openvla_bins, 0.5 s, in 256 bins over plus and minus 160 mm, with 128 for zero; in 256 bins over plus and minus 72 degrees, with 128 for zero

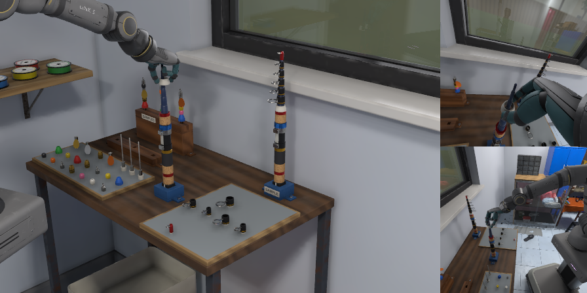R -136 -165 1528, -10 62 78, 97 -11 21, 11, tips 13 22 105, 13 56 106, 5 37 57. Base. Camera 748, -2 -92 -38

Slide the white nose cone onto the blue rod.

129 168 145 128 128 128 0 128 127 128 128 128 128 128 128 128 128 128 128
